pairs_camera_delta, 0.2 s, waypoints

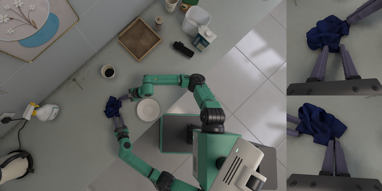R -147 22 1135, -75 23 62, -23 -97 9, 3. L -166 138 1125, -29 -71 64, 94 -35 4, 29. Camera 1148, 0 -9 -100

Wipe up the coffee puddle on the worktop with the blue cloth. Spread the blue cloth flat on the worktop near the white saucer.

R: position x=+0 y=+0 z=+6 rotation rx=+0.2 ry=+0.9 rz=-0.1 grip=+1 | L: position x=+0 y=+0 z=+5 rotation rx=-0.5 ry=+0.7 rz=-0.1 grip=-1
